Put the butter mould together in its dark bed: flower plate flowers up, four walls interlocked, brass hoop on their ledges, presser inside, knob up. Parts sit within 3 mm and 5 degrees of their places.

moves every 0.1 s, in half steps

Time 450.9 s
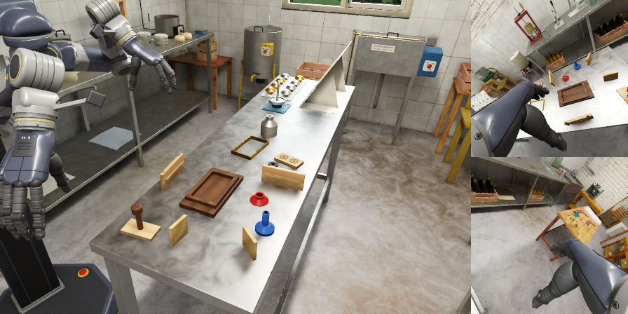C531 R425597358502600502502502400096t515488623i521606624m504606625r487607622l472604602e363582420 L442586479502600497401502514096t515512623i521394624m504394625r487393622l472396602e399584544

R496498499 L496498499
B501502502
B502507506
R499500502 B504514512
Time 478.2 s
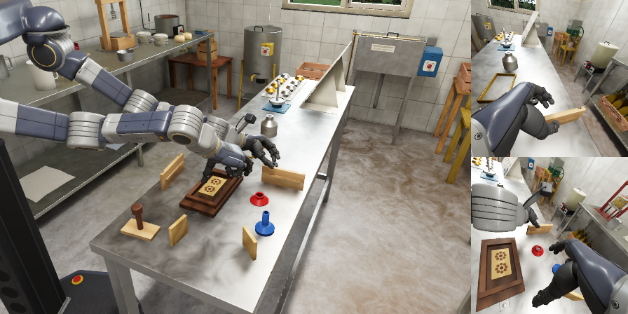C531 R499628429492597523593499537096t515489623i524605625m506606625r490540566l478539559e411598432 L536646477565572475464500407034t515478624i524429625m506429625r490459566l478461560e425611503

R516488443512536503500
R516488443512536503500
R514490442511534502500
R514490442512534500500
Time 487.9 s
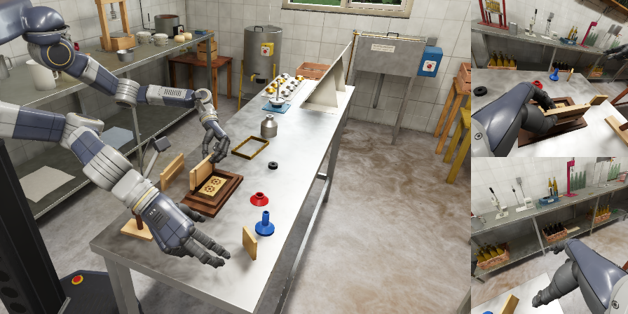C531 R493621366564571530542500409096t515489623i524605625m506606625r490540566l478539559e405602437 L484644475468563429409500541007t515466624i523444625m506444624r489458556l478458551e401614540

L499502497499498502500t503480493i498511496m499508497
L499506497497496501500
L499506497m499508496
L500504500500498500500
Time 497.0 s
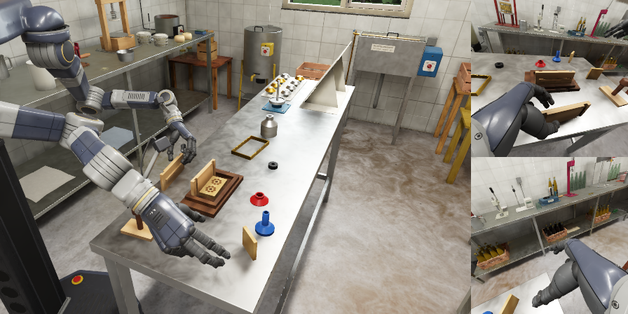C531 R493621366564571530542500409096t515489623i524605625m506606625r490540566l478539559e405601437 L455653489477572434405500532034t515478624i523429625m507429625r490460566l478461560e366623543

hold
L497498498
Lt500496500i500504500m499505500
Li500505500
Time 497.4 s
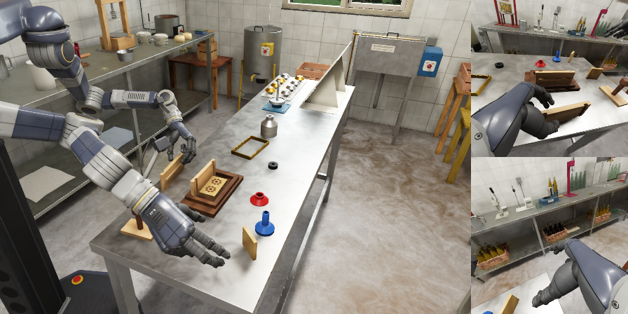C531 R493621366564571530542500409096t515489623i524605625m506606625r490540566l478539559e405601437 L455653489477572434405500532030t515476624i523431625m506431626r490460566l478461560e366623543

Lt500496500i500505500m500505500
Lt500497500i500505500m500505500
Lt500497500i500505500m500505500
Lt500497500i500505500m500505500
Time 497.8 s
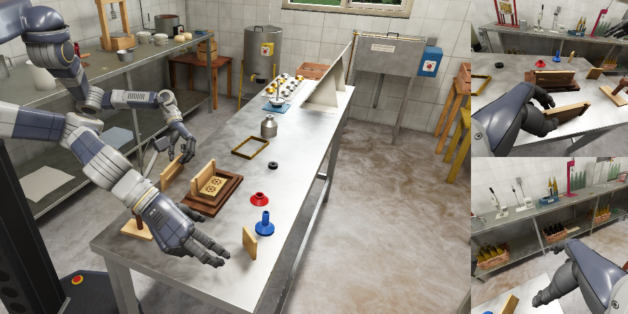C531 R493621366564571530542500409096t515489623i524605625m506606625r490540566l478539559e405601437 L455653489477572434405500532020t515472624i523437625m506438626r490460566l478461560e366623543

Lt500497500i500505500m500506500
Lt500496500i500505500m500505500
Li500504500
Lt500496501
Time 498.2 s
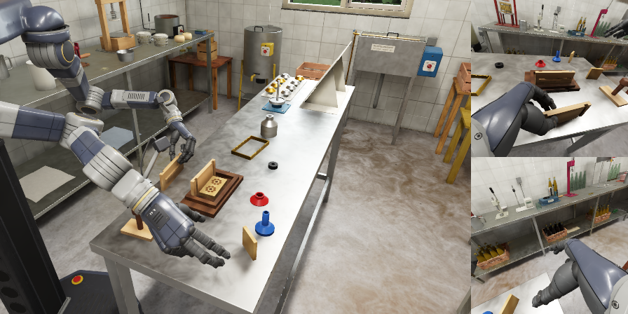C531 R493621366564571530542500409096t515489623i524605625m506606625r490540566l478539559e405601437 L455653489477572434405500532011t516469624i524443626m506442626r490460566l478461560e366623543

Lt499500500
Lt500491497i499505498m500506497r500500499l501499499
Lt502481493i498510496m499510495r500500497l501500497
Lt502477491i498511495m499512494l501499497
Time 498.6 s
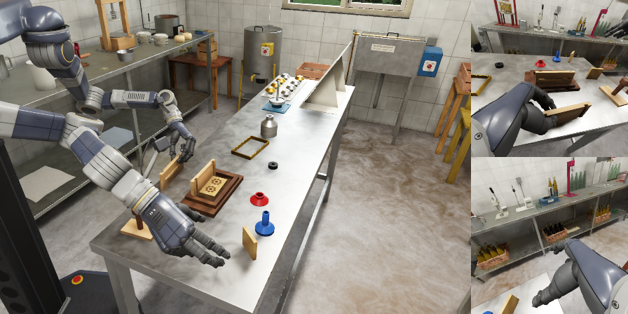C531 R493621366564571530542500409096t515489623i524605625m506606625r490540566l478539559e405601437 L455653489477572434405500532008t515467624i523444625m506444625r490460565l479461559e366623543

L498494499t503477491i498511496r500500497
L498478499i498512495r500500497l501499498
L499458497t503477491m500511495l500500498e510484521
L506432494500502500500t503478491m500510495r500500497l500500498
